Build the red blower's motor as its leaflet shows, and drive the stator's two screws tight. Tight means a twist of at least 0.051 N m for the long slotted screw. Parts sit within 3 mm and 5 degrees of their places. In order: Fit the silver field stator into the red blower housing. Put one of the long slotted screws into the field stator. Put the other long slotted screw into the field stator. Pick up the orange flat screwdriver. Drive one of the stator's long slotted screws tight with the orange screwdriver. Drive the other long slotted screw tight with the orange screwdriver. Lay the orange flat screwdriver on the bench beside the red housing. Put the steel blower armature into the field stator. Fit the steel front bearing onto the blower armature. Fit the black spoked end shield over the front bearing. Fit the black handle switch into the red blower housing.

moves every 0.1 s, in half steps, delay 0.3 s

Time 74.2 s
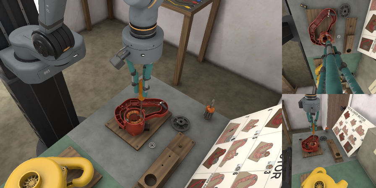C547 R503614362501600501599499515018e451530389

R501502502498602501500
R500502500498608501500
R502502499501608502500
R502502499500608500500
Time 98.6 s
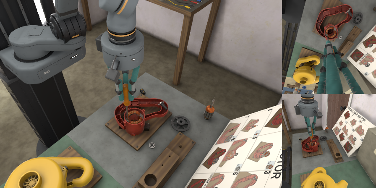C547 R491614356501600501586498551018e455532402

R500494500500476500500
R500494500500442500500
R500496500500408500500
R500498500499392498500
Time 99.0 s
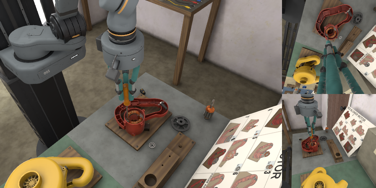C547 R491614357501600501584499555018e455532402

R500498500501390497500
R500498500501390497500
R500500500502390499500
R500500500500390500500
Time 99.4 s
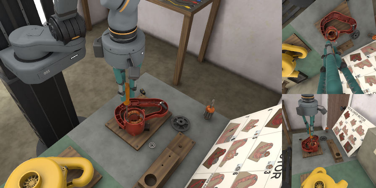C547 R491613357500600501531499595018e454531401

R500500500500390500500
R500500500501390497500e499498498
R499500498501390497500
R500500500502390499500
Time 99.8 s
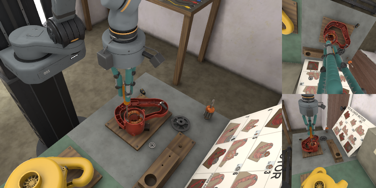C547 R491613357499600501451499587018e453530399

R500500500500390500500
R499500498500390500500
R500500500502390499500
R500500500502390499500
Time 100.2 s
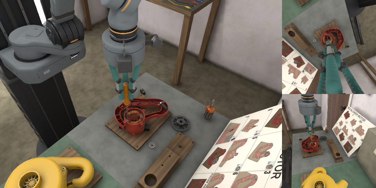C547 R491613357499600500403499523018e452529398

R500500500502390499500
R500500500502390499500
R500500500502388499500
R500500500501390497500
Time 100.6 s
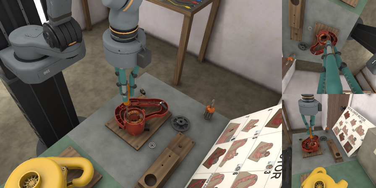C547 R491613356499600499417499445018e450529396

R500500500501390497500
R498500501502390499500
R500498500500390500500
R500500500500390500500
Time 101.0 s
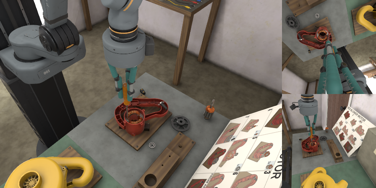C547 R491614356500600499485499401018e447528394

R500500500502388499500
R500500500502390499500
R499500498502390499500
R500500500502390499500
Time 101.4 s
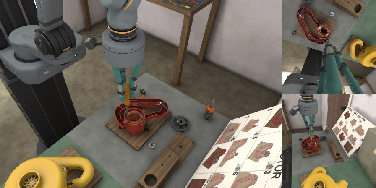C547 R491613357500600499562499422018e444528391

R500500500501396497500
R500504500499436498500
R498506501500484500500
R500504500500542500500e507500512
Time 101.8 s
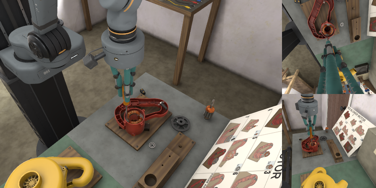C547 R491614357500600501600500492018e442528387

R502502499500588500500
R500502500498610501500
R500502500499612503500
R500502500501612502500
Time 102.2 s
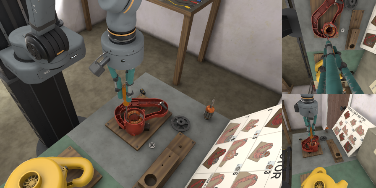C547 R491614356501600501599499488018e443528389

R500502500501612502500
R500502500498612501500
R500502500498612501500
R500502500498612501500
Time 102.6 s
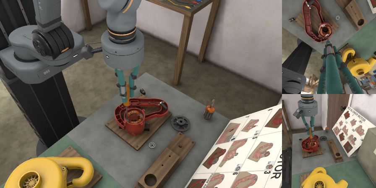C547 R491614356501600500558499419018e445528392

R502502499501612502500
R502502499501612502500
R500502500498612501500
R500502500498612501500
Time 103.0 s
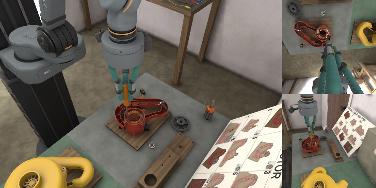C547 R491614357500600499478499402018e448528394

R500502500498612501500
R502502499500612500500
R500502500498612501500
R500502500498612501500
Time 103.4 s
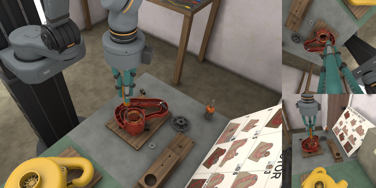C547 R491614357499600500413499451018e450529396

R500502500498612501500
R502502499501612502500
R502502499501612502500
R500502500499612503500
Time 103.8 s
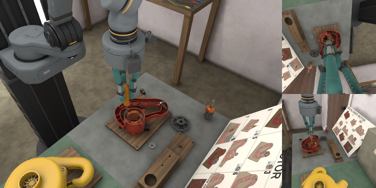C547 R491614357500600500405500532018e451529398

R501502502498612501500
R500502500498612501500
R502502499499610503500
R502502499501612502500
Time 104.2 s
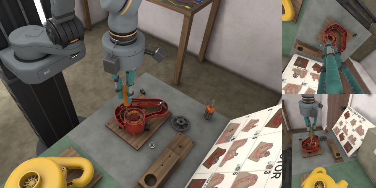C547 R491614356500600501460499592018e453530400

R500502500501612502500
R500502500498612501500
R501502502499604503500
R501502502501566502500
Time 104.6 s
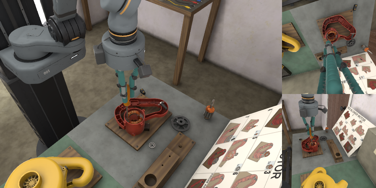C547 R491614356500600501542499591018e454531401

R500502500
hold
R500502500500500500500
hold
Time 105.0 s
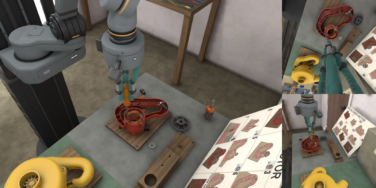C547 R491614356501600501586499551018e455532402

hold
R500498500500490500500
R500494500500476500500
R500492500500442500500
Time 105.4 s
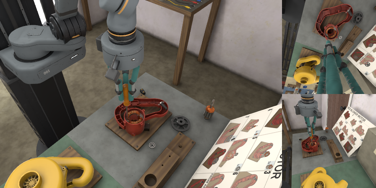C547 R491614356501600500586499550018e455532402

R502494499500408500500
R502498499500394500500e501500497
R500500500501390497500
R499500503501390497500
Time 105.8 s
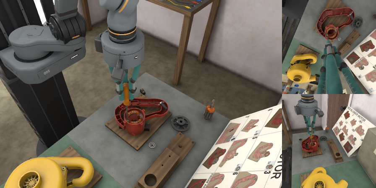C547 R491613357500600500567500574018e454531401

R500500500499388498500
R499500498500390500500
R500500500502390499500
R500500500502390499500
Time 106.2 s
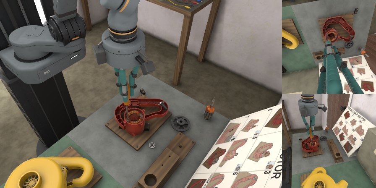C547 R491613357500600500491500600018e453531401

R500500500502390499500
R500500500502390499500
R500500500501388497500
R499500498501390497500
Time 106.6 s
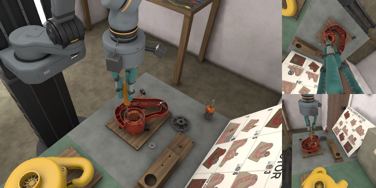C547 R491613356499600500421499561018e452530399

R497500499502390499500
R500498500500390500500
R500500500500390500500
R500500500502390499500e494498494
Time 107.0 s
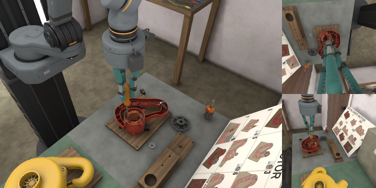C547 R491614356500600500402500482018e450529397

R500500500502390499500
R500500500502388499500
R500500500500388500500
R499500498501390497500
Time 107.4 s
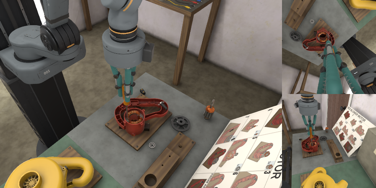C547 R491613356500600500446500416018e448528395

R500500500501390497500
R500500500502390499500
R500500500500390500500
R500500500502388499500
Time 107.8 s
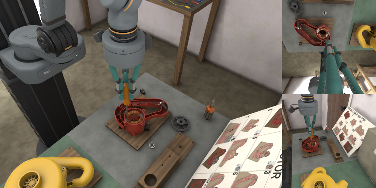C547 R491614356501600499526499403018e445528393

R498500501502390499500
R500500500502390499500
R500500500501398497500
R500502500499436498500
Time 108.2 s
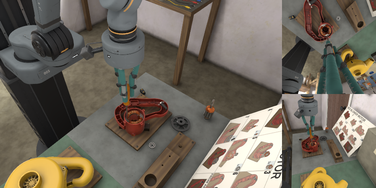C547 R491614356500600500589500455018e443528389

R500506500500484500500
R500506500500542500500
R500502500500588500500
R500502500498608501500e513500520
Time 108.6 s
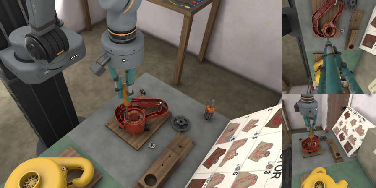C547 R491614356501600500599499511018e442528387

R500502500499612503500
R500502500499612503500
R500502500499612503500
R500502500500612500500
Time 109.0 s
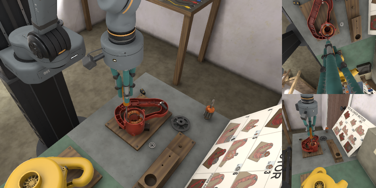C547 R491615357501600500587499450018e444528390

R500502500500614500500
R502502499499612503500
R502502499499610503500
R500502500498610501500
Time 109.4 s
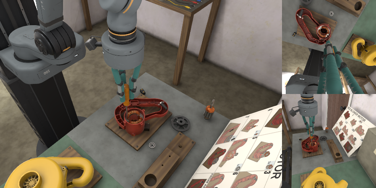C547 R491615357501600500520500402018e446528393

R500502500498612501500
R500502500500612500500
R500502500500612500500
R500502500498612501500
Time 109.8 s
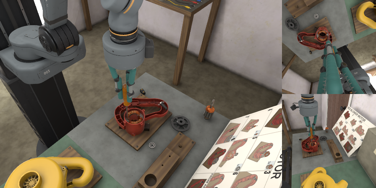C547 R491615357500600500441500419018e449529395

R502502499498612501500
R502502499499612503500
R502502499500614500500
R500502500498612501500
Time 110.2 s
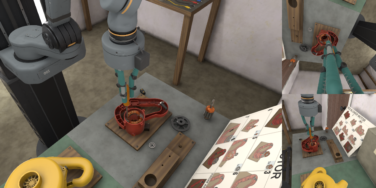C547 R491615357500600500401500489018e451529397

R500502500498612501500
R500502500499612503500
R500502500501612502500
R500502500498610501500
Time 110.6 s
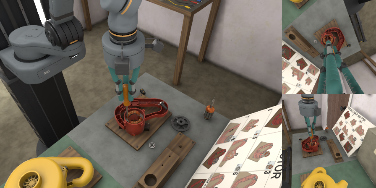C547 R491615357500600500426499567018e452530399

R500502500498612501500
R502502499499612503500
R502502499501612502500
R500502500501612502500
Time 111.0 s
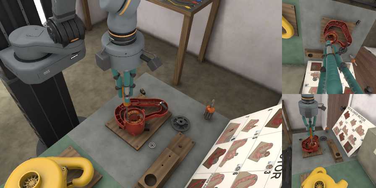C547 R491615357500600500500500600018e453531401

R500502500500604500500
R501502502498566501500
R503502501501524502500
hold
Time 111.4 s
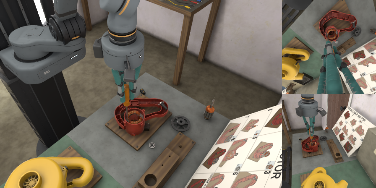C547 R491615356501600501574499567018e454532402

hold
R500498500499492498500
R501494502499476498500
R500494500500442500500
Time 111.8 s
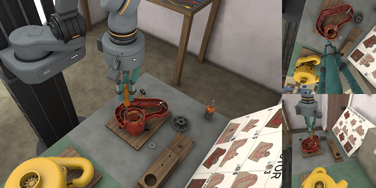C547 R491615356500600501586499551018e455532401

R499496498500408500500
R499498498502392499500
R500498500501390497500e499498498
R500500500501390497500
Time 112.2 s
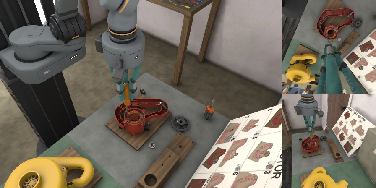C547 R491614357500600500566500575018e454531401

R501500502499390498500
R500500500500390500500
R499500498500390500500
R498500501502388499500
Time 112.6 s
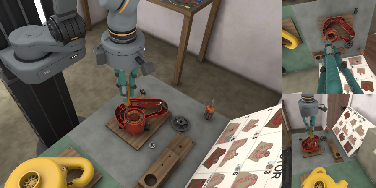C547 R491614357500600501490499600018e454531400

R498498501501388497500
R500500500501390497500
R500500500502390499500
R500500500500390500500
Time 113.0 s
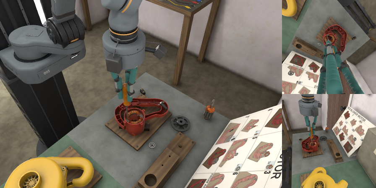C547 R491614357499600500420499560018e452530399

R500500500502390499500
R500500500502390499500
R499500498502388499500
R500500500502390499500
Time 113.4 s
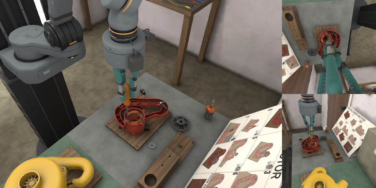C547 R491614357499600500402499482018e450529397

R500500500501390497500
R500500500501388497500
R500500500502388499500
R500498500500390500500
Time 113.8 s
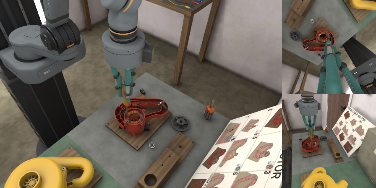C547 R491614357500600500447500415018e448528395

R500500500500390500500
R500500500502390499500
R500500500502390499500
R500500500501390497500e493500493
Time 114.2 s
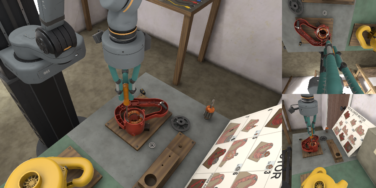C547 R491614356500600499527499404018e445528392

R498500501501390497500
R499500503500390500500
R500500500500396500500
R501504497502436499500
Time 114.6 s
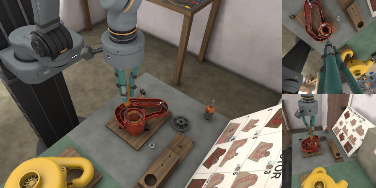C547 R491614356501600500589499454018e443528389

R500506500502484499500
R501504502500542500500
R501502502498586501500
R500502500498606501500
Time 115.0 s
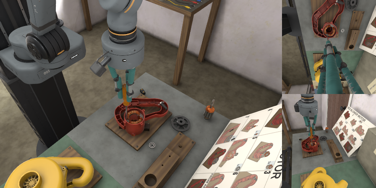C547 R491615356501600501599499512018e443528387

R500502500498608501500
R499502498501610502500
R499502498501610502500
R500502500499610503500
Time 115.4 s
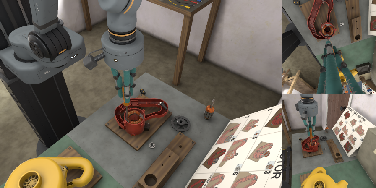C547 R491615357501600500587499451018e444528390

R500502500499610503500
R500502500499610503500
R500502500500608500500
R500502500498612501500
